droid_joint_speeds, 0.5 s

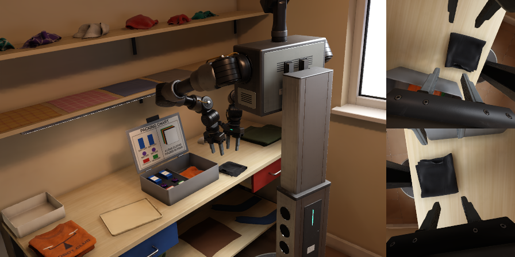R joints 59 9 -94 78 -66 -18 40, 433 -21 879, -10 19 -98, 93 38 -2, 48. L joints 68 21 -111 103 -54 -25 93, 400 101 901, 2 -18 -98, -95 -31 4, 49. Torso joints 934. Base. Camera -1105 1080 1746, 81 -45 -36, -51 -86 -7

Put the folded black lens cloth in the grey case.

[-0.01, 0.00, 0.03, -0.02, -0.01, 0.01, 0.07, 0.57, -0.01, -0.02, 0.01, -0.02, 0.02, -0.01, -0.01, 0.56, 0.000, 0.000, 0.000, 0.000]
